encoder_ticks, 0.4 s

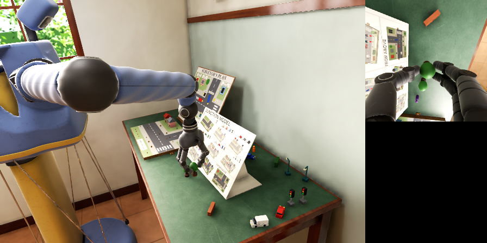R joints 107 66 -120 117 -74 -1 -50, 624 -457 131, 1 1 -100, -99 -14 -1, 28, tips 0 -25 176, 15 26 178, -15 25 178. Torso joints 765. Base. Camera 384 -1256 702, 23 89 -39, 95 -29 -10
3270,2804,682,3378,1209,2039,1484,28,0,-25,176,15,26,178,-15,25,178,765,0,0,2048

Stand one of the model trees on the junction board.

3254,2723,698,3490,1213,2029,1637,13,0,-18,174,15,20,177,-15,19,176,762,0,0,2048
